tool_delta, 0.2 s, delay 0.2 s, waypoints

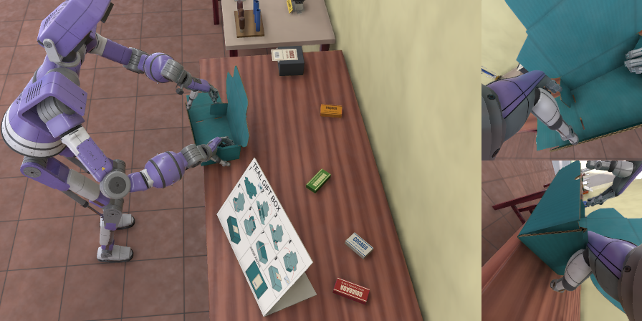R -82 1594 1271, 68 73 4, 1 -7 100, 64, tips 15 13 124, 21 92 126, 4 91 125, -12 89 122. L -186 1518 1489, -3 100 -2, -93 -3 -36, 96, tips 15 12 123, 21 -101 126, 4 -107 125, -13 -107 121. Base. Camera 2399, -1 79 62, 100 2 0

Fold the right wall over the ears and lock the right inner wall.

R509499510500497500505t500497500i500500500m500500500r500500500 L501498501500500500500t500500500i500496498m499500500r500500500 B501500500
